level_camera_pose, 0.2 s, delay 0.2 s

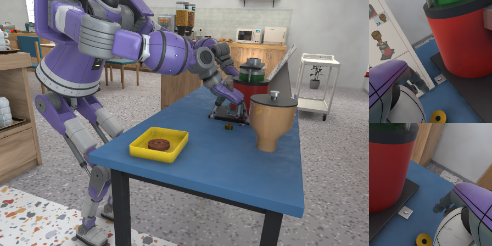R 164 279 823, 5 98 20, 97 0 -26, 71, tips 15 -12 123, 16 104 125, 6 44 74, -10 40 67. L 228 278 1105, -10 98 -18, -88 0 48, 58, tips 15 3 124, 15 -96 125, 6 -44 74, -10 -40 66. Base. Camera 1057, 1 34 94, 100 -4 0
R541570456505598520597500474071t500500500i500500500m500500500r500500500 L557570526490598482412500548058t500500500i500500500m500500500r500500500 B500500500

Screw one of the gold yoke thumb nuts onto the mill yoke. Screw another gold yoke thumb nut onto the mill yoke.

R541575456505598520597500474050t500517501i499487501 L557575526490598482412500548035t500484500i500516500m501500500r500500499
